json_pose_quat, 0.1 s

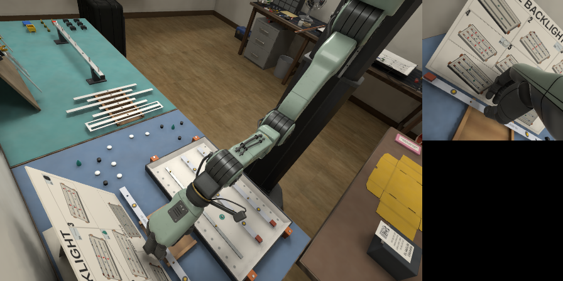R 808 -1 860, 7 -1 -100, 98 -17 8, 15, tips 20 39 149, 31 73 150, 8 73 150, -13 48 80. Base. Camera 975 104 1469, -63 -32 -70, -63 74 23
{"arm": {"position": [0.808, -0.001, 0.860], "rotation": [0.029, 0.763, 0.645, 0.024], "gripper": 0.015, "thumb": [0.020, 0.039, 0.149], "index": [0.031, 0.073, 0.150], "middle": [0.008, 0.073, 0.150], "ring": [-0.013, 0.048, 0.080]}, "base": [0.000, 0.000, 0.000]}

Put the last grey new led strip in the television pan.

{"arm": {"position": [0.808, -0.001, 0.857], "rotation": [0.030, 0.763, 0.645, 0.025], "thumb": [0.019, 0.039, 0.149], "ring": [-0.013, 0.048, 0.079]}}
